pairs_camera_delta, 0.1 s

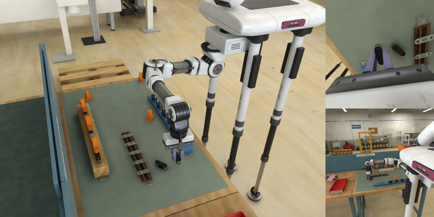R 59 197 1159, -1 83 56, -96 15 -24, 17. Base. Camera 1738, 1 -82 -57

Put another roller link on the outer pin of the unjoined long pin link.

position x=+15 y=-40 z=+38 rotation rx=+0.6 ry=-2.1 rz=-1.4 grip=-17 | base forward=+0 left=+0 turn_left=+0.0
